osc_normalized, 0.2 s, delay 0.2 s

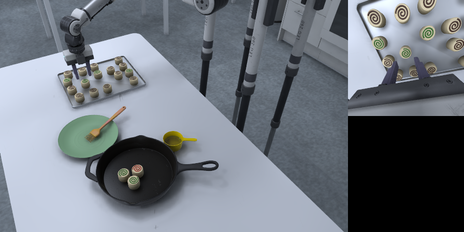R 720 -231 827, 0 1 -100, -100 3 0, 43. Base. Camera 921 905 1590, -37 -63 -68, -87 50 0

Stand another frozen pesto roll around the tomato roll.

[-0.001, 0.001, -0.006, 0.000, 0.000, 0.000, 0.22, 0.000, 0.000, 0.000]
